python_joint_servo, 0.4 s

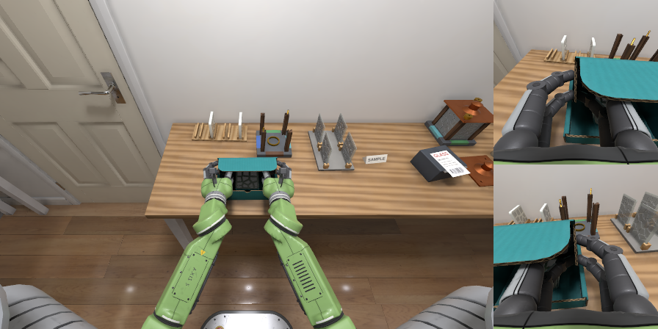R joints -23 -37 48 88 -32 -42 147, 572 -98 944, 96 -3 -29, -4 -100 -3, 0, tips 18 -7 146, 18 6 146, -18 7 146, -18 -6 145. L joints -24 -28 32 99 -28 -47 145, 571 93 945, 95 3 -30, 4 -100 3, 0, tips 18 6 146, 18 -8 146, -18 -7 146, -18 6 146. Torso joints 710. Base. Head 0 52. Camera 106 0 1551, 62 0 -78, 0 -100 0
right.servo_j([-0.402, -0.643, 0.836, 1.541, -0.561, -0.729, 2.573])
right.gripper.move(0.000)
right.move_thumb(0.018, -0.007, 0.146)
right.move_index(0.018, 0.006, 0.146)
right.move_middle(-0.018, 0.007, 0.146)
right.move_ring(-0.018, -0.006, 0.145)
left.servo_j([-0.420, -0.490, 0.567, 1.733, -0.491, -0.814, 2.532])
left.gripper.move(0.000)
left.move_thumb(0.018, 0.006, 0.146)
left.move_index(0.018, -0.008, 0.146)
left.move_middle(-0.018, -0.007, 0.146)
left.move_ring(-0.018, 0.006, 0.146)
torso.move(0.710)
base.move(0.000, 0.000, 0.000)
head.move(0.001, 0.899)

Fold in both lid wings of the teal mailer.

right.servo_j([-0.403, -0.632, 0.806, 1.542, -0.614, -0.698, 2.611])
right.move_thumb(0.018, -0.003, 0.144)
right.move_index(0.018, 0.000, 0.144)
right.move_middle(-0.018, 0.001, 0.144)
right.move_ring(-0.018, -0.001, 0.143)
left.servo_j([-0.422, -0.484, 0.541, 1.729, -0.545, -0.777, 2.566])
left.move_thumb(0.018, -0.011, 0.138)
left.move_index(0.018, 0.013, 0.135)
left.move_middle(-0.018, 0.016, 0.133)
left.move_ring(-0.018, -0.013, 0.136)
